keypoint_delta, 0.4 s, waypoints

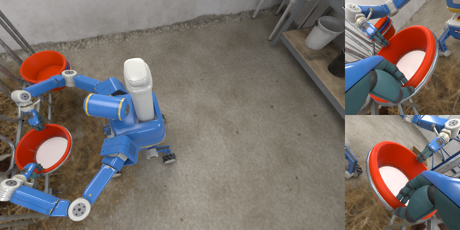R -792 1083 457, 0 100 -1, 26 -1 -96, 13, tips 9 32 123, 21 59 125, 5 61 125. L -714 1083 162, 0 100 0, 26 0 -97, 13, tips 24 -36 124, 20 -63 125, 3 -66 125. Base. Camera 1640, 4 89 46, 100 -5 0

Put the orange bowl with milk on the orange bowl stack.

R499502499497501509501501494t500495500i500505500m500504501 L500501501503499492500500507t500505500i500495500m500496500 B500500500
